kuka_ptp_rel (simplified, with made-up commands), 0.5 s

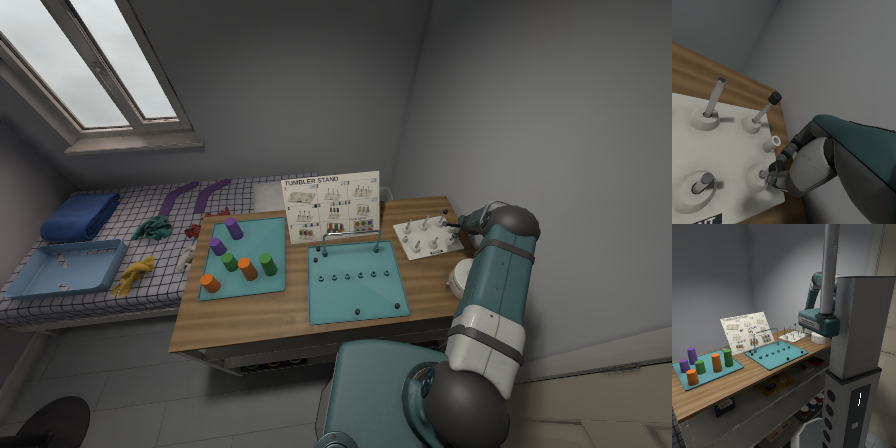R joints 19 75 68 0 0, 723 -206 81, 0 0 -100, 95 -32 0, 7, tips 15 31 124, 16 60 126, 6 45 63. Torso joints 815. Base. Camera 13 188 959, 60 12 -79, 20 -98 0

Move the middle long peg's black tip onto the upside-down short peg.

GRIP(17.2)
SET_thumb({thumb_x -0.2, thumb_y -7.3, thumb_z 0.6})
SET_index({index_x -0.8, index_y 10.2, index_z 0.3})
SET_middle({middle_x 0.0, middle_y -1.2, middle_z 6.6})
